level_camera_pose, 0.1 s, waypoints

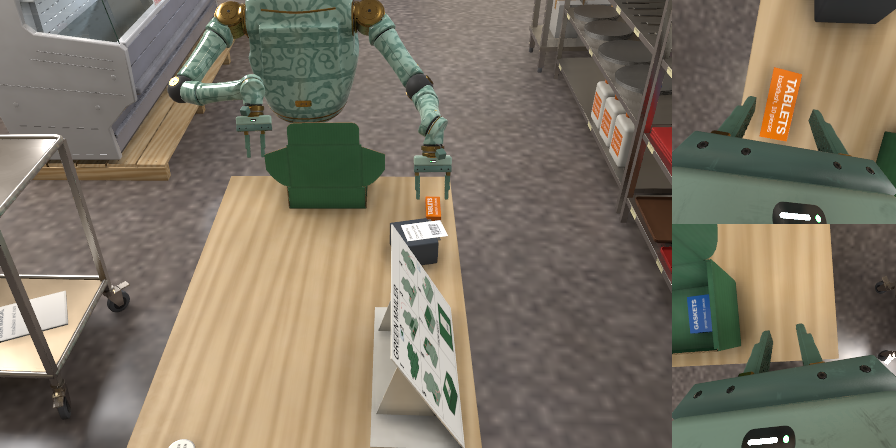R -303 1057 1883, 1 87 -50, -100 -2 -5, 34. L 247 1125 1705, -2 91 -42, -100 1 7, 75. Base. Camera 1176, -2 58 81, 100 4 0
R424764721501587450400498495034 L562781676498591458400501507075 B500500500

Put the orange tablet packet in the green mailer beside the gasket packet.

R424764721501586450400498495034 L562788675498591458400501507075
